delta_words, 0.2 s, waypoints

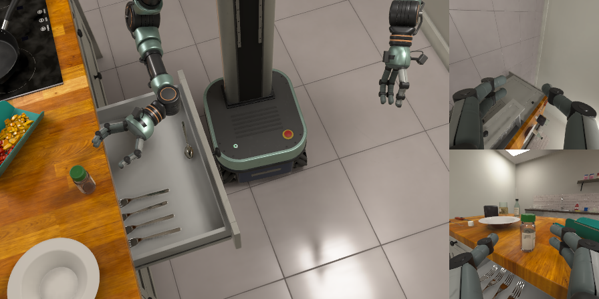R -391 1272 656, -65 -8 -75, -75 -7 66, 85, tips 0 -52 146, 12 50 147, -12 50 147. L 400 1248 784, -10 62 -78, 15 -77 -62, 58, tips 0 38 146, 12 -37 147, -12 -37 147. Camera 2265, -5 89 46, 100 6 0

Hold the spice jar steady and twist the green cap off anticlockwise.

R left 1 down 6 away 5 tipaway 1 cw 5 tipright 5 open 1t500500500 L left 1 down 1 near 4 ccw 1 tipleft 1 open 1t500500500i500500500m500500500
